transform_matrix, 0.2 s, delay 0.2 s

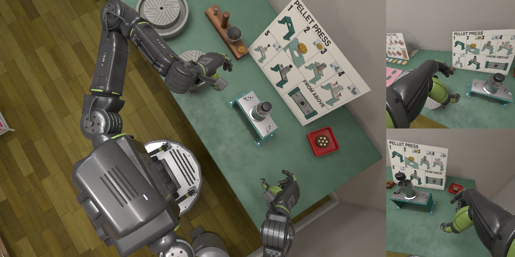R 426 -203 233, 8 49 -87, 99 -16 0, 41, tips 15 8 125, 15 85 125, 6 43 74, -10 40 66, -22 39 60. L 439 160 314, 25 -34 -91, -80 -59 0, 56, tips 15 -11 124, 24 -82 126, 6 -83 125, -10 -40 66, -22 -39 59. Base. Camera 212 -32 1106, 7 12 -99, 86 -52 0
right matrix: 0.138 0.987 0.079 0.426 0.858 -0.159 0.488 -0.203 0.495 0.001 -0.869 0.233; gripper: 0.041; thumb: 0.015 0.008 0.125; index: 0.015 0.085 0.125; middle: 0.006 0.043 0.074; ring: -0.010 0.040 0.066; little: -0.022 0.039 0.060
left matrix: 0.539 -0.804 0.252 0.439 -0.730 -0.594 -0.336 0.160 0.420 -0.003 -0.907 0.314; gripper: 0.056; thumb: 0.015 -0.011 0.124; index: 0.024 -0.082 0.126; middle: 0.006 -0.083 0.125; ring: -0.010 -0.040 0.066; little: -0.022 -0.039 0.059
base: 0.000 0.000 0.000

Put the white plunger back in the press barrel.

done
